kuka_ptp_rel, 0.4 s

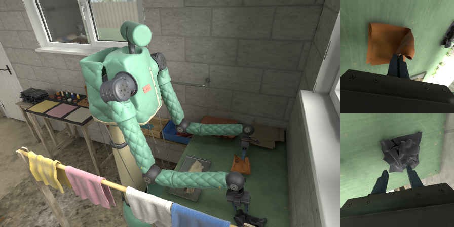R joints 18 7 0 94 7 -97 -90, 808 -312 937, 24 1 -97, 97 0 24, 47. L joints 18 -1 1 86 31 -101 6, 772 134 884, 0 -52 -85, 0 -85 52, 3. Torso joints 944. Base. Camera 780 -1052 1974, -36 77 -53, 92 39 -6

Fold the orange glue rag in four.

L: PTP_REL {A1 -0.32, A2 0.52, A3 1.89, A4 -2.13, A5 2.83, A6 1.25, A7 -2.56}
L: GRIP(4.3)
